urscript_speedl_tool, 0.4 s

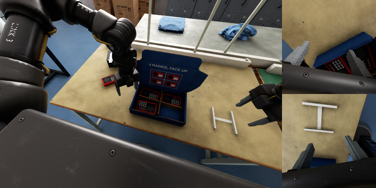R 414 376 160, -1 100 1, 6 1 -100, 72. L -73 451 330, -5 100 -4, 88 7 47, 87. Base. Head 17 56. Camera 547, 0 83 56, 100 0 0

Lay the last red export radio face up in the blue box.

speedl(in_tool([0.000, 0.000, 0.000, 0.00, 0.00, 0.00]), a=5) # right
rq_move(89) # right
speedl(in_tool([0.132, -0.052, -0.004, -0.04, 0.06, 1.16]), a=5) # left
rq_move(45) # left
set_base([0.000, 0.000, 0.000])
set_head([0.00, 0.00])
